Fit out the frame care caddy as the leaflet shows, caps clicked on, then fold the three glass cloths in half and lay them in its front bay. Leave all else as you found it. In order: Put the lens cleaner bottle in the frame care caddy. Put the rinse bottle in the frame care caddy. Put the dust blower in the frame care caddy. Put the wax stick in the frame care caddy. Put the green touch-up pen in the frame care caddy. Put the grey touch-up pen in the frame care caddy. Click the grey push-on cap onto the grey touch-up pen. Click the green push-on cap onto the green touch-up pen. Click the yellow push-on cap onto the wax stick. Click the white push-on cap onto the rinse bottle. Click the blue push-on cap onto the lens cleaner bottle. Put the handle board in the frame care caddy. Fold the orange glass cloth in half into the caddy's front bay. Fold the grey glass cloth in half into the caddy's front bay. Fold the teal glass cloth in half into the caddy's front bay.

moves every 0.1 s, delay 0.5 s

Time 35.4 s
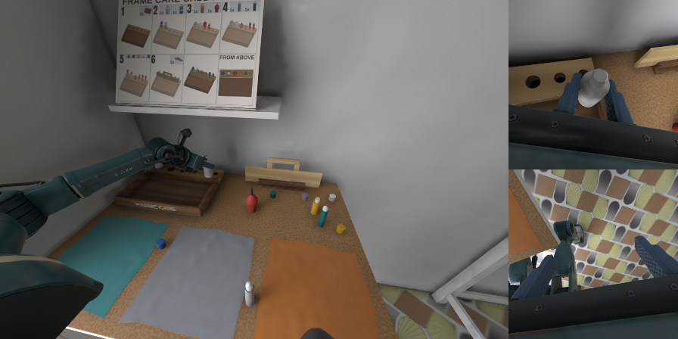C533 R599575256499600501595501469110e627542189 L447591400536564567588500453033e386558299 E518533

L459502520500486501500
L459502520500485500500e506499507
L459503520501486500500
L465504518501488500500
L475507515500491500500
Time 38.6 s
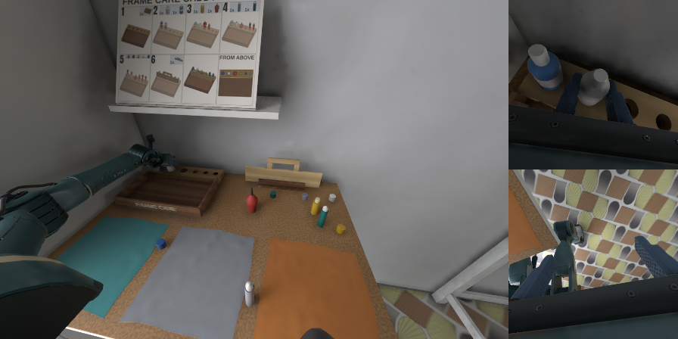C533 R599575256499600501595501469110e627542189 L400604421497564577600501503033e392562305 E518533

hold
hold
hold
L500501500500500500514
hold
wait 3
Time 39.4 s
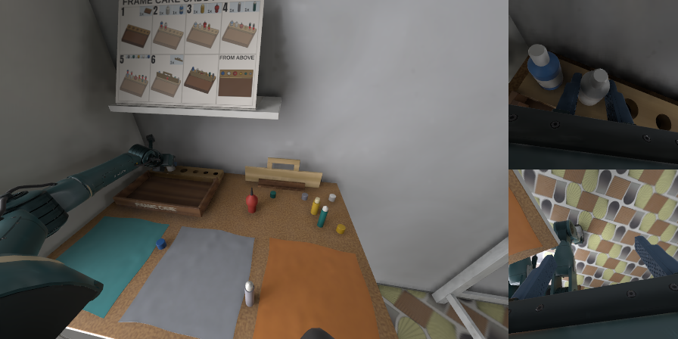C533 R599575256499600501595501469110e627542189 L401604421497564577600501503033e392562304 E518533

hold
L500493494
L501486488
L503480481
L508479476500501500500
L518484475500504500500
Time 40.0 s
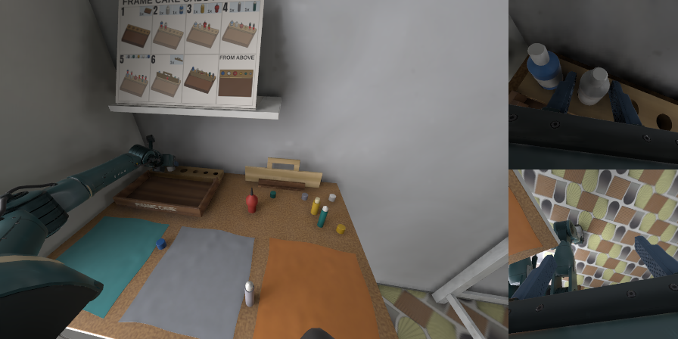C533 R599575256499600501595501469110e627542189 L401604421497564577600501503047e392562304 E518533

L528491476499508499517
L534495477499510499500
L536498477500510500500
L537498477500510500500
L537498478499510500500
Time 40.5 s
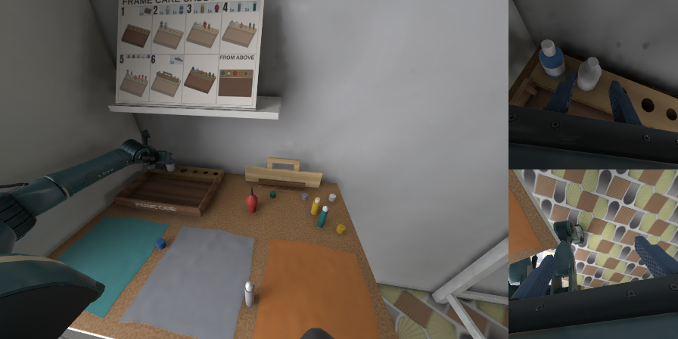C533 R599575256499600501595501469110e627542189 L405595411499564577600501501047e384557296 E518533

L536498478499510500500
L537498478500510499500
L536497478500510499500
L536498477499510500500
L537499477499510500500
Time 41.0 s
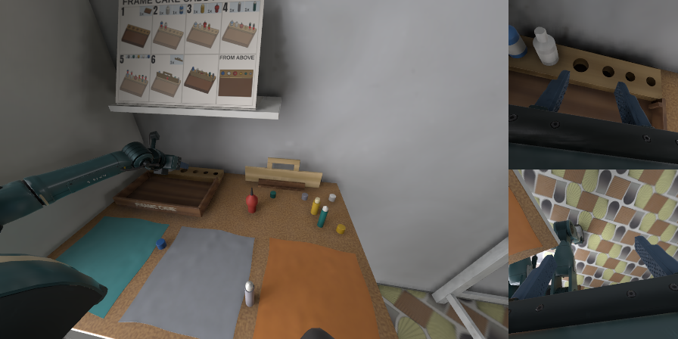C533 R599575256499600501595501469110e627542189 L424593398513564576599501483064e380554291 E518533

L537499478500510500500
L537500479500509500500
L538501479500509499500e505503507
L538502480500510499500
L537502480500510500500
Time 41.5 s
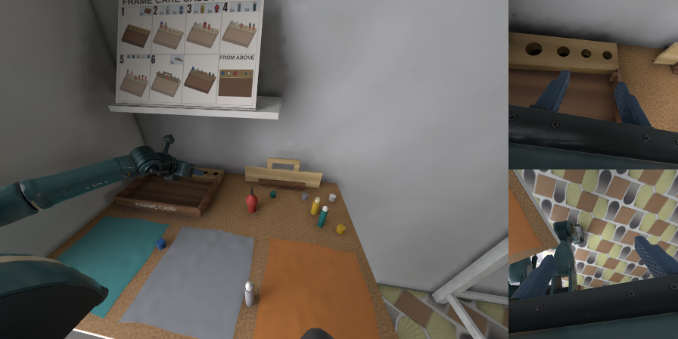C533 R599575256499600501595501469110e627542189 L444592386527564572594500465064e379554290 E518533

L538503479500509500500
L537503479500509500500
L538503479500509500500
L538502479500509500500
L537502480499509500500
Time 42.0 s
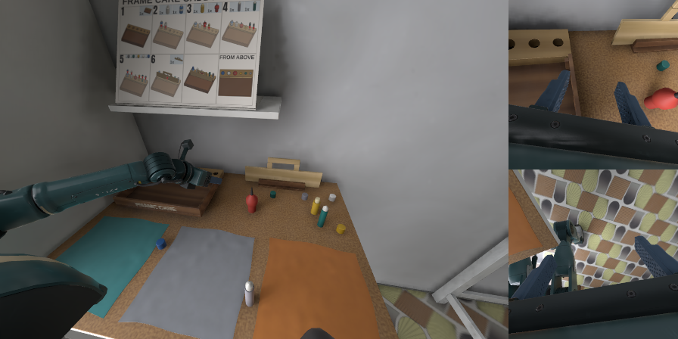C533 R599575256499600501595501469110e627542189 L464592375539564566586500449064e382556294 E518533

L535504482500509500500
L531512489500507500500e517511513
L526519497500504500500
L518523505500502499500
L512524508
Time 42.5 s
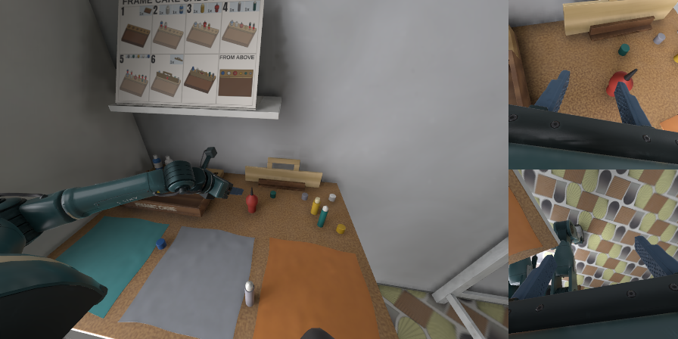C533 R599575256499600501595501469110e627542189 L485593363550564558576500435064e389563300 E518533

L508519508
L505512506
L502506503
hold
hold
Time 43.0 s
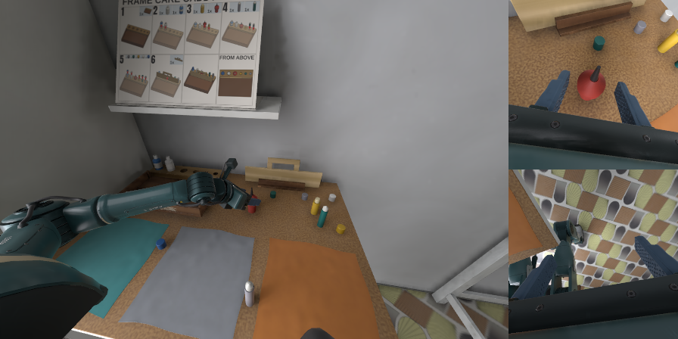C533 R599575256499600501595501469110e627542189 L497603362554564555571500430064e397570305 E518533

L500500500
L500500500500500500494
hold
hold
L500500500500500500494
hold
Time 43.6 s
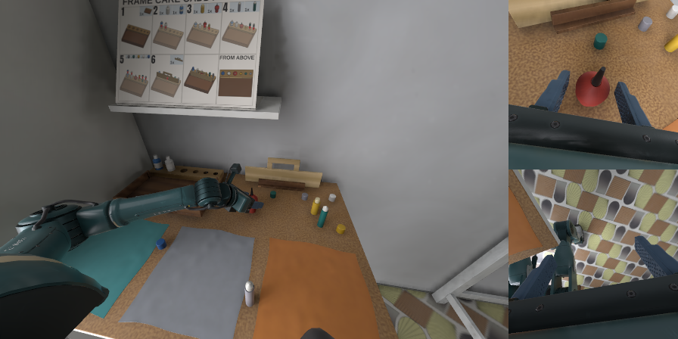C533 R599575256499600501595501469110e627542189 L499607364554564555571500430064e399572306 E518533

L500500500500500500494
hold
L500500500500500500494
hold
L500500500500500501494
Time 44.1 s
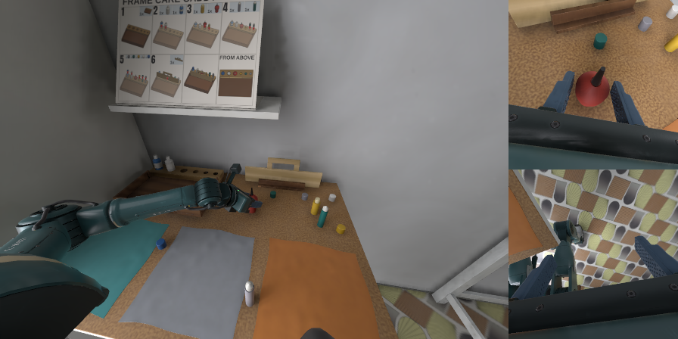C533 R599575256499600501595501469110e627542189 L499607364554564555571500430052e399572306 E518533

hold
L500500500500500500494
hold
L500500500500500500494
hold
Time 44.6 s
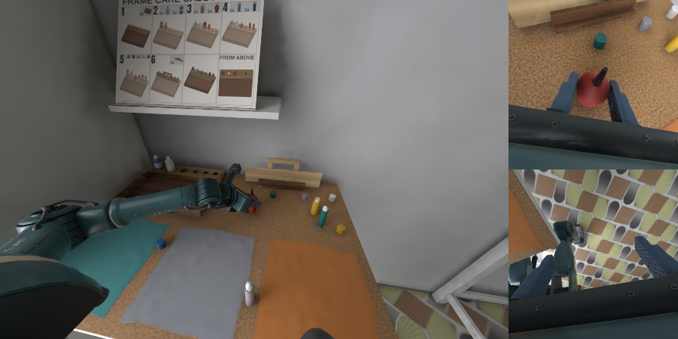C533 R599575256499600501595501469110e627542189 L499607364554564555571500430039e399572306 E518533

L500500500500500500494
hold
L500500500500500500494
hold
L500500500500500500504
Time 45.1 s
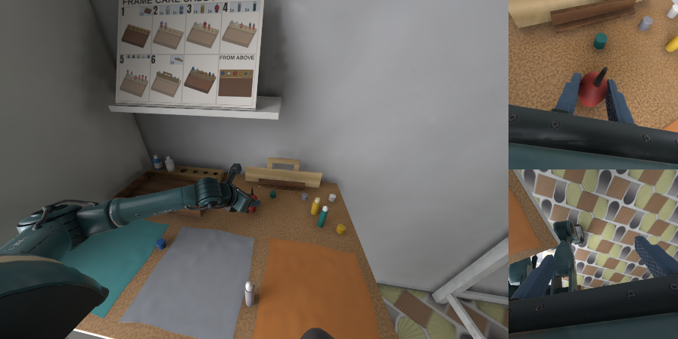C533 R599575256499600501595501469110e627542189 L499607364554564555571500430033e399572306 E518533

hold
L500500500500500500504
hold
L500499500
L500491500
L499481501
L499472501
L497467502
L488473508500497500500
L478483515500494500500
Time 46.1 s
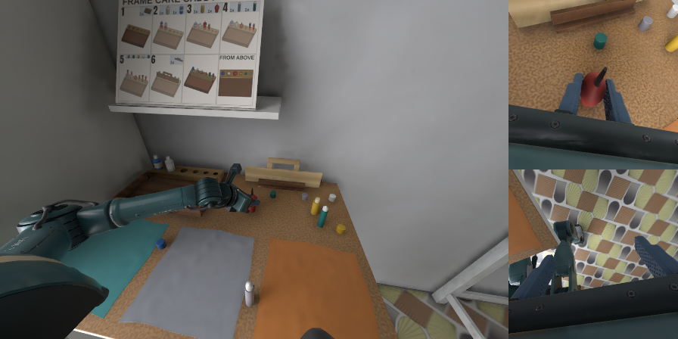C533 R599575256499600501595501469110e627542189 L499606364554564554571500430029e399572306 E518533

L470493520500492500500e487488493
L466499523500491500500
L464501524500490500500
L464501523500490500500
L464501524500490500500
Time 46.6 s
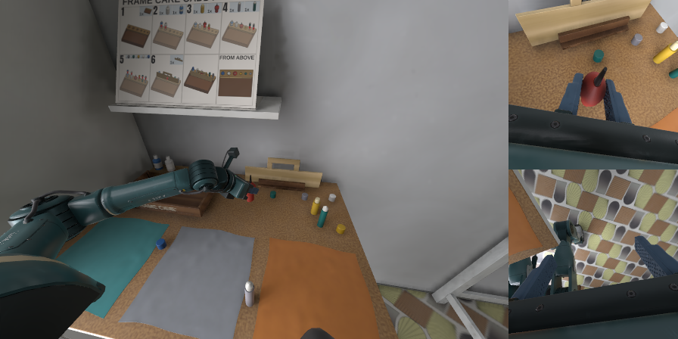C533 R599576256499600501595501469110e627542189 L495593366552564556573500432029e396566307 E518533

L464501524500491500500
L464501524500491500500
L464500523500490500500
L464500523500490500500
L463501524501491500500
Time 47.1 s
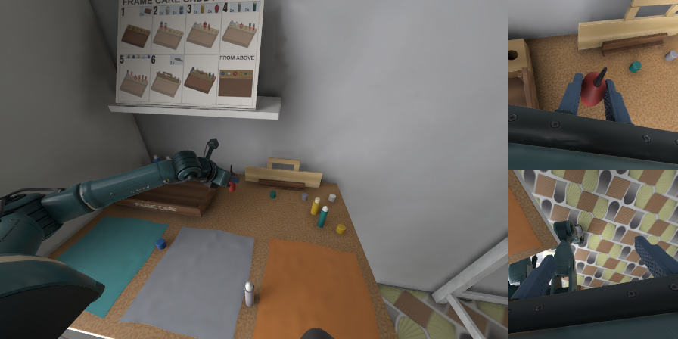C533 R599576256499600501595501469110e627542188 L476592379542564564584500446029e390562302 E518533

L463501524501491501500
L464501523500490500500e499494501
L464500523500490500500e500495502
L463500523500491500500
L464501523500491500500
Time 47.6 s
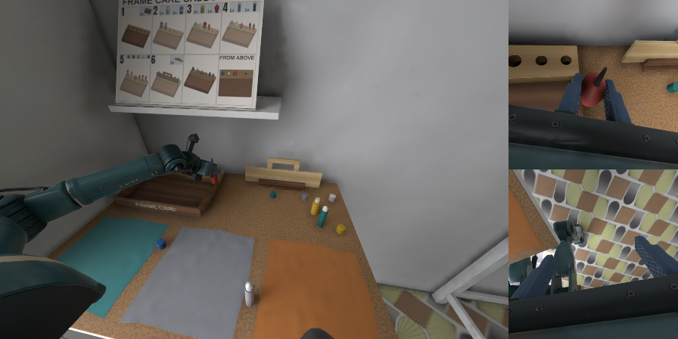C533 R599576256499600501595501469110e627542188 L456592392530564570592499461029e387560299 E518533

L464500523500490500500
L463500524500490500500
L463501523501491501500
L470504519501493501500
L480507515500495500500
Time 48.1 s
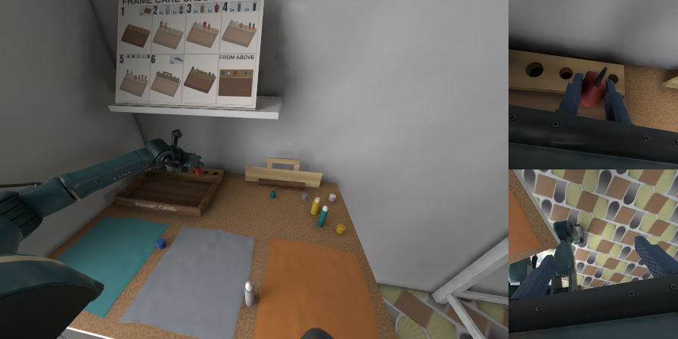C533 R599575256499600501595501469110e627542189 L436593405517564574597500478029e387558300 E518533

L489509511500497500500
L496509507
L498506503
hold
hold
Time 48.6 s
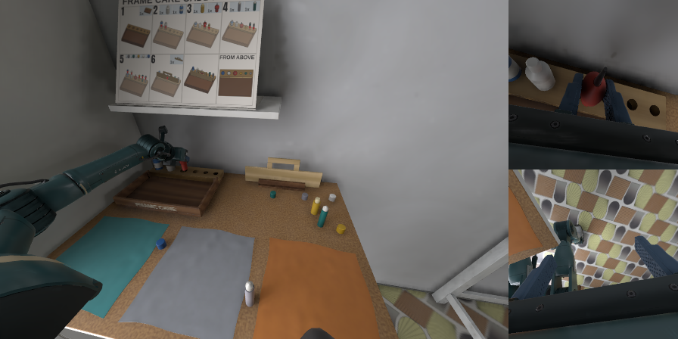C533 R599575256499600501595501469110e627542189 L418594416505564576600500493029e391560303 E518533

hold
hold
L501501499
L501502499
L500504499
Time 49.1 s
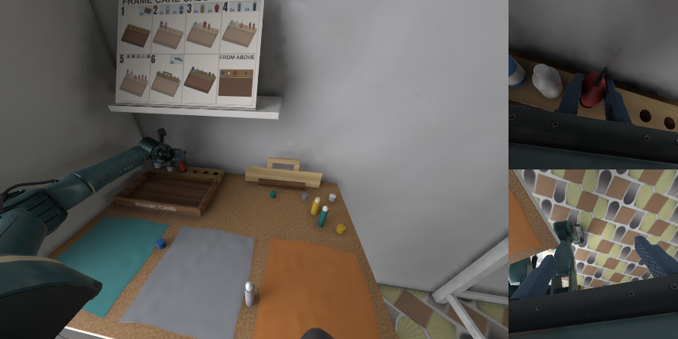C533 R599575256499600501595501469110e627542189 L416597419504564576600500495029e392561305 E518533

L500505500
L500505500
L500505500
L500505500
L500505500
L500505500
L500505500
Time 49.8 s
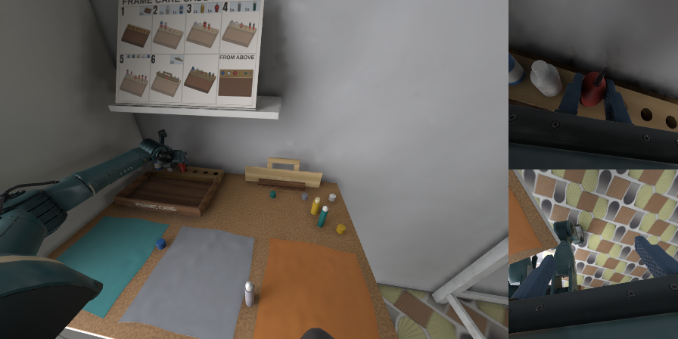C533 R599575256499600501595501469110e627542189 L417599419504564577600500495029e392562304 E518533

L500505500
L500505500
L500505500
L500505500
L500505499
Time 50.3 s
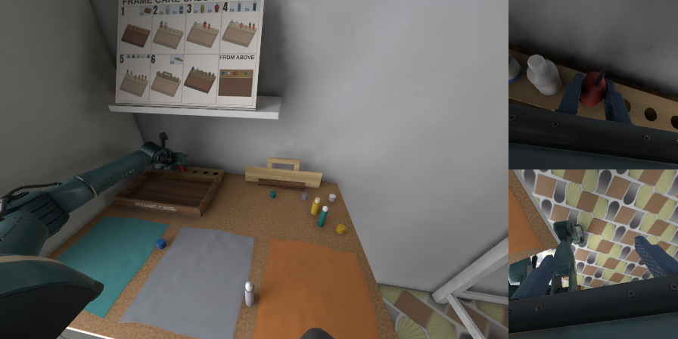C533 R599575256499600501595501469110e627542189 L416602419504564576600500495029e393563304 E518533

L500506499
hold
L500501500
hold
hold
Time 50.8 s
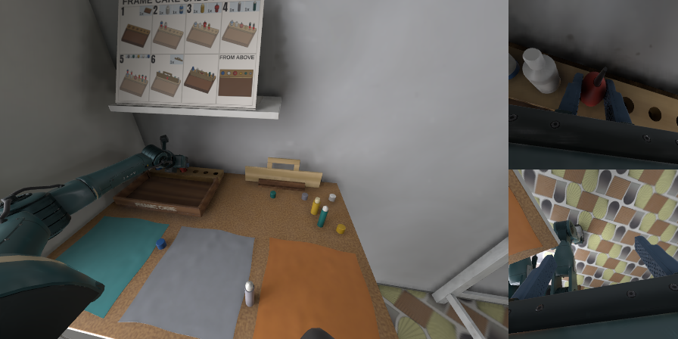C533 R599575256499600501595501469110e627542189 L416604419504564577600500495029e393563304 E518533

L500501500500500500500
hold
hold
L500501500499500500524
hold
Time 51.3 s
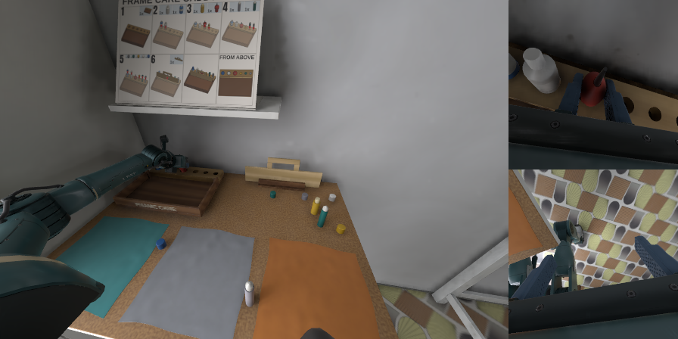C533 R599575256499600501595501469110e627542189 L416604419504564577600500495029e393563304 E518533

L501500500500500500500
hold
hold
hold
hold
hold
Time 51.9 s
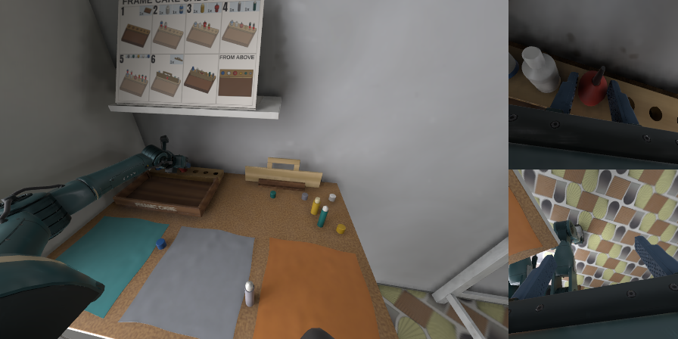C533 R599575256499600501595501469110e627542189 L417604419504565576600500495051e393563304 E518533

L499493494
L499486487
L501480480
L506478477501501500500
L517483477500505500500
L528490478500510500500
L537496480500512500500
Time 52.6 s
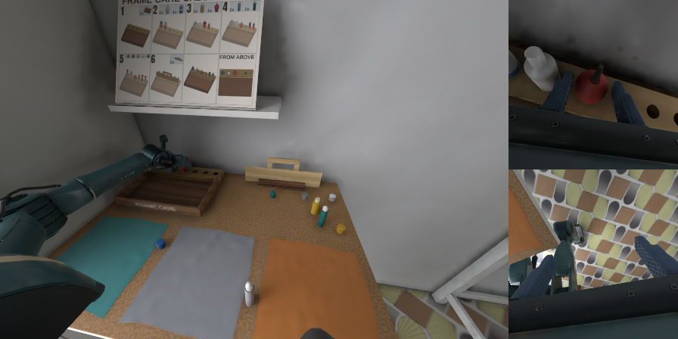C533 R599575256499600501595501469110e627542189 L416601416504564576600500495053e390562302 E518533

L540498481500512500494
L541500481499513500500
L541500481499513500494
L542500481500513500495
L542500481500512500500
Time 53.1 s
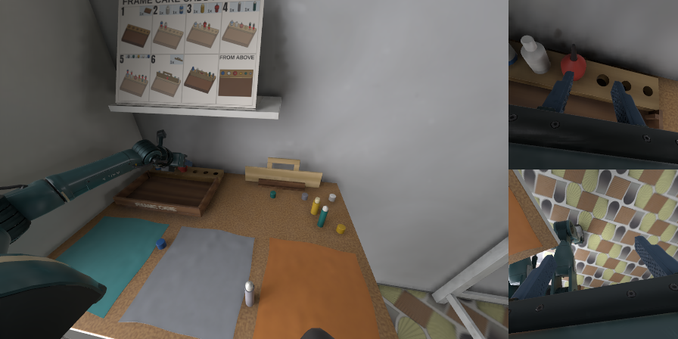C533 R599575256499600501595501469110e627542189 L428593404513564576599500483053e384558296 E518533

L541500481499512500500
L541499481500513500500e506501507
L542499481500513500500
L541499481500513500500
L541501482499513500500
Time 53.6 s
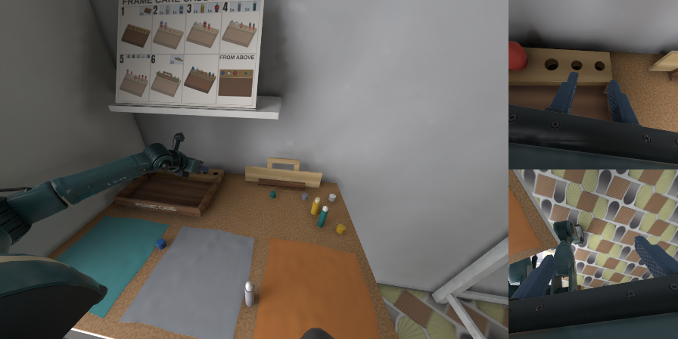C533 R599575256499600501595501469110e627542189 L450593393530564571592500461042e385559297 E518533

L542501484499514500500
L543501485500515499500
L544501486500516499500
L543502487500516500500
L543502487500516500500
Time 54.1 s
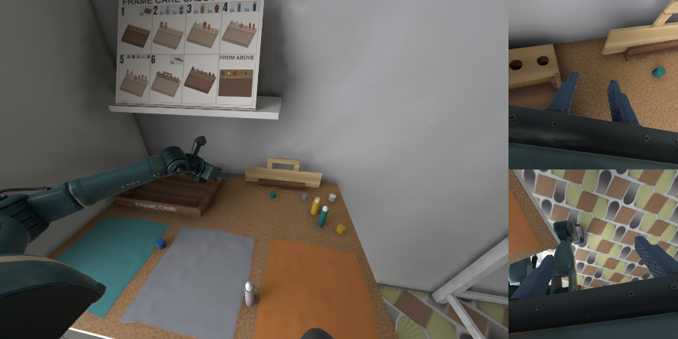C533 R599575256499600501595501469110e627542189 L472593383545565561580501440042e389562301 E518533

L543502487500515500500e523504516
L543502487500515500500
L542502487500516500500
L542503487500516500500
L543502487500516500500
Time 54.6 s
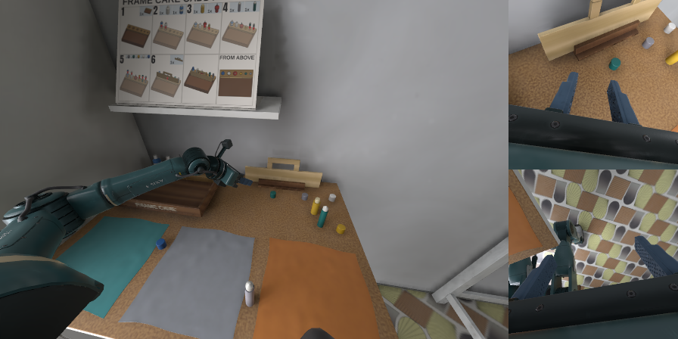C533 R599575256499600501595501469110e627542189 L496594376562564545559500419042e400566309 E518533

L542502486500516500500
L542502486500515500500
L541502487500515500500
L541503487500516500500
L541506487500515500500
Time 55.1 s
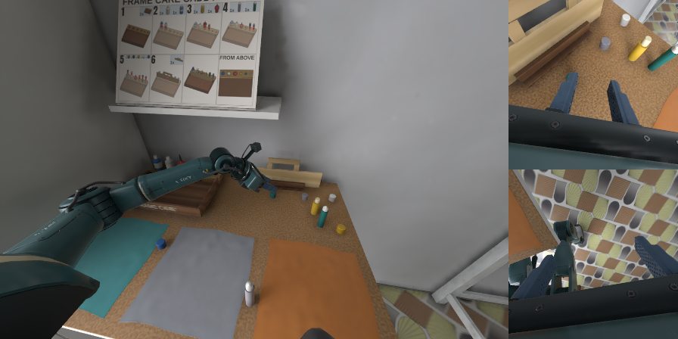C533 R599576256499600501595501469110e627542189 L522595368573565523530500405042e415569317 E518533

L536512491500510500500
L531519494500506500500
L524523497
L519523499
L513518500
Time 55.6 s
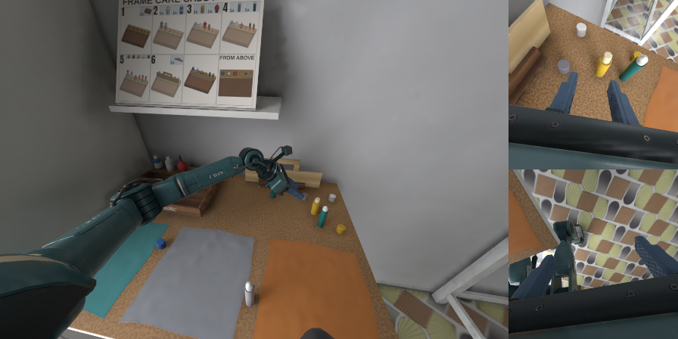C533 R599576256499600501595501469110e627542188 L542597361576565503504500400042e435571323 E518533

L509513500
hold
L501502500500500500500
hold
hold
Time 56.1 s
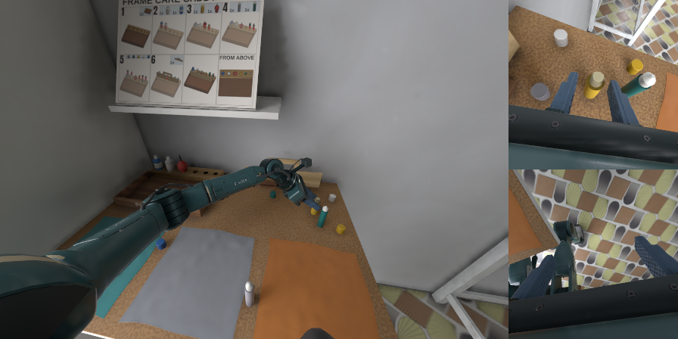C533 R599576256499600501595501469110e627542188 L555608360576565499499500400042e448575322 E518533

L500499500500500500494
hold
L500500501500500500494
hold
L500500500500500500494
hold
